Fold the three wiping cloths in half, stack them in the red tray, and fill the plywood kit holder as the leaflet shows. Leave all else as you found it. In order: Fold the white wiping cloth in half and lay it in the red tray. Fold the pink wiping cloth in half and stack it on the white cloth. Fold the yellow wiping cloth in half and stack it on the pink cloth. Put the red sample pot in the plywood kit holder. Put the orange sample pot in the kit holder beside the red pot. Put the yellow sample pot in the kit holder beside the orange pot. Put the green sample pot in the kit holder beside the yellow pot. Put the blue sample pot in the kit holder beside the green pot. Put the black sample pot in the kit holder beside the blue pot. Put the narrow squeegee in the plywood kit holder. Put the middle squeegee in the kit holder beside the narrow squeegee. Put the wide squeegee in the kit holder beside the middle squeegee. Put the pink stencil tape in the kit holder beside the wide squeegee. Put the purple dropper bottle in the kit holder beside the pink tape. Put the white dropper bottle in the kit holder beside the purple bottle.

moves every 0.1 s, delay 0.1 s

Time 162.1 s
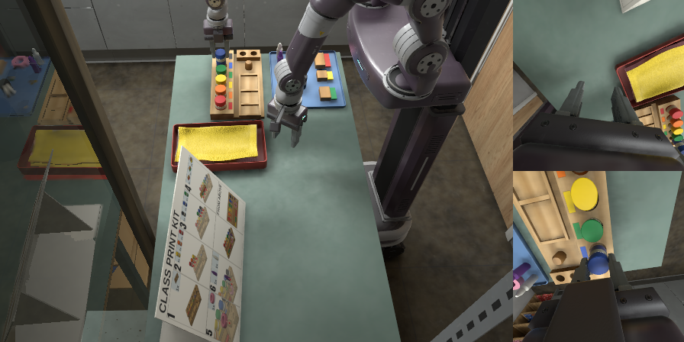C554 R469759569501600500400501497036e516650566 L518737453500600500417500556050e551618460

hold
hold
R500500500
R501502500
R501504500
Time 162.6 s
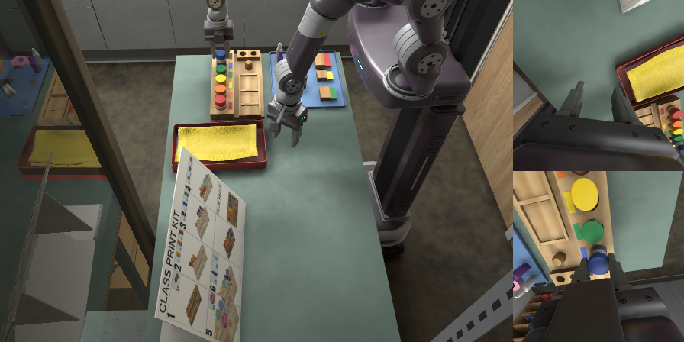C554 R469759569500600500400500497036e515651566 L518737453500600500417500556050e551618460

R501504500
R501504500
R501504500
R501504500
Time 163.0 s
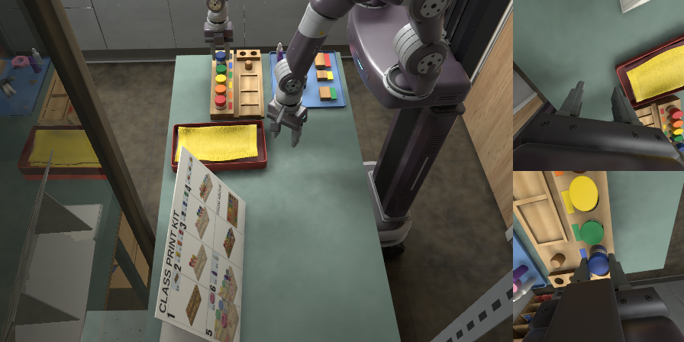C554 R469762569501600500400501497036e515652566 L518737453500600500417500556050e551618460

R501504500
R501504500
R501504500
R501504500
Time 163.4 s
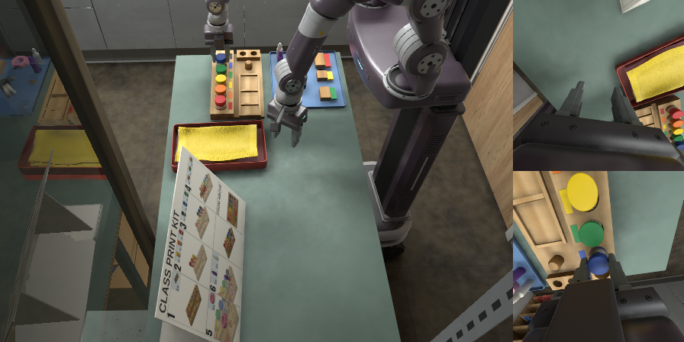C554 R469764569500600500400500497036e515654566 L518737453500600500417500556050e551618460

R501504500
R501504500
R501504500
R501499500
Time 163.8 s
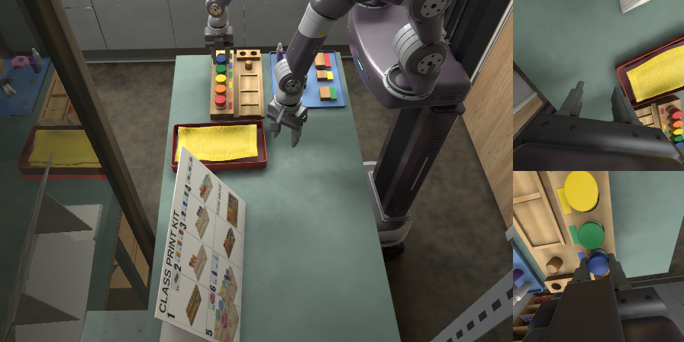C554 R469766569500600500400500497036e514656566 L518737453500600500417500556050e550618460

hold
hold
hold
hold
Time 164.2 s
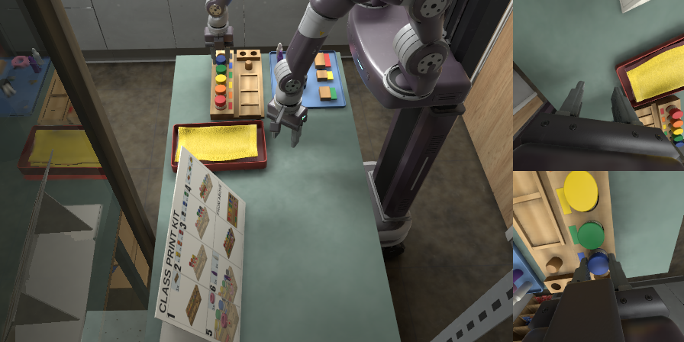C554 R469766569500600500400500497036e514655566 L518737453500600500417500556050e550618460

hold
R501499500500500500512
hold
hold
hold
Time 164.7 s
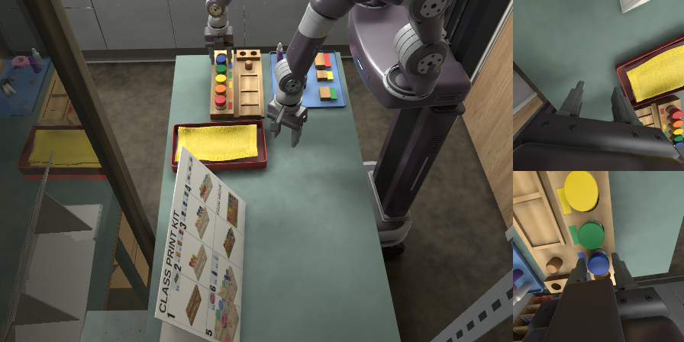C554 R469766569501600500400500497048e514656566 L518737453500600500417500556050e551618460

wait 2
R501495500
R501489500
R502480500
R504472499
